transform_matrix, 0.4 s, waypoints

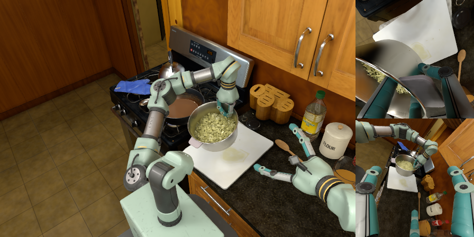R 348 -113 465, 29 91 -30, 95 -27 13, 142, tips 0 -82 147, 71 41 147, -71 41 147. L 539 302 244, -3 -1 -100, 99 14 -3, 1, tips 0 16 146, 5 1 147, -4 2 147. Camera -143 -381 1061, 40 65 -65, 80 -59 -9
right matrix: -0.038 0.955 0.295 0.348 0.329 -0.266 0.906 -0.113 0.944 0.131 -0.304 0.465; gripper: 0.142; thumb: 0.000 -0.082 0.147; index: 0.071 0.041 0.147; middle: -0.071 0.041 0.147
left matrix: -0.140 0.990 -0.026 0.539 0.990 0.140 -0.006 0.302 -0.002 -0.027 -1.000 0.244; gripper: 0.001; thumb: 0.000 0.016 0.146; index: 0.005 0.001 0.147; middle: -0.004 0.002 0.147

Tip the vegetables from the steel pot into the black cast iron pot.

right matrix: -0.039 0.955 0.295 0.347 0.329 -0.266 0.906 -0.113 0.944 0.133 -0.303 0.465
left matrix: 0.226 0.974 -0.020 0.546 0.974 -0.226 -0.004 0.359 -0.008 -0.019 -1.000 0.258; gripper: 0.038; thumb: 0.000 -0.011 0.129; index: -0.030 0.017 0.114; middle: 0.031 0.018 0.113
